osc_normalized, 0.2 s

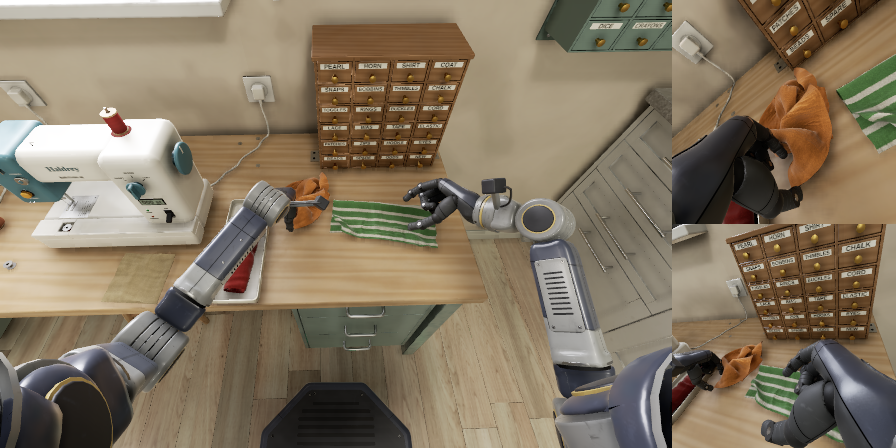R 488 -160 403, 1 76 -65, 100 0 0, 39, tips 15 9 124, 15 84 126, 6 44 75, -10 40 66, -21 39 60. L 568 119 261, 0 0 -100, -100 -5 0, 24, tips 15 -20 125, 15 -74 126, 6 -43 75, -10 -40 66, -21 -39 59. Base. Head 0 55. Camera 105 -1 904, 57 0 -82, 0 -100 0

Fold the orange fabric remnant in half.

[0.000, 0.000, 0.000, 0.000, 0.000, 0.000, 0.18, 0.000, 0.000, 0.000, 0.000, 0.000, 0.000, 0.000, 0.000, 0.000, 0.000, 0.000, 0.000, 0.000, 0.000, 0.000, 0.003, -0.001, -0.044, 0.000, 0.000, 0.000, 0.50, 0.000, 0.000, 0.000, 0.000, 0.000, 0.000, 0.000, 0.000, 0.000, 0.000, 0.000, 0.000, 0.000, 0.000, 0.000, 0.000, 0.000, 0.000, 0.000, 0.000]
